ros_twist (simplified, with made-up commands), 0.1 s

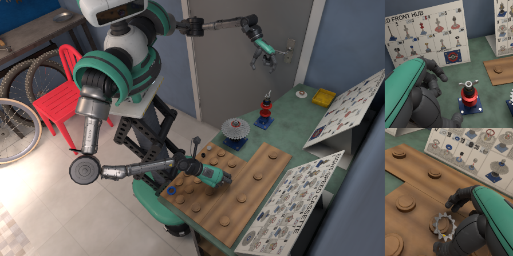R 419 -232 35, 13 38 -92, 98 -20 5, 63, tips 15 7 124, 24 86 125, 7 86 125, -9 40 66, -21 39 60. L 525 214 271, -8 -42 -90, -98 19 -1, 40, tips 15 -9 117, 15 -85 118, 6 -43 75, -9 -40 66, -21 -39 60. Base. Camera 567 -792 995, -26 62 -74, 95 28 -10

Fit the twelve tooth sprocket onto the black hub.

right_twist: {linear: {x: -0.002, y: -0.002, z: -0.019}, angular: {x: 0.00, y: 0.00, z: 0.00}}
right_gripper: {position: 0.063}
right_thumb: {thumb_x: 0.000, thumb_y: 0.000, thumb_z: 0.000}
right_index: {index_x: 0.000, index_y: 0.000, index_z: 0.000}
right_middle: {middle_x: 0.000, middle_y: 0.000, middle_z: 0.000}
right_ring: {ring_x: 0.000, ring_y: 0.000, ring_z: 0.000}
right_little: {little_x: 0.000, little_y: 0.000, little_z: 0.000}
left_twist: {linear: {x: 0.000, y: 0.000, z: 0.000}, angular: {x: 0.00, y: 0.00, z: 0.00}}
left_gripper: {position: 0.040}
left_thumb: {thumb_x: 0.000, thumb_y: 0.000, thumb_z: 0.000}
left_index: {index_x: 0.000, index_y: 0.000, index_z: 0.000}
left_middle: {middle_x: 0.000, middle_y: 0.000, middle_z: 0.000}
left_ring: {ring_x: 0.000, ring_y: 0.000, ring_z: 0.000}
left_little: {little_x: 0.000, little_y: 0.000, little_z: 0.000}
cmd_vel: {linear: {x: 0.000, y: 0.000}, angular: {z: 0.00}}
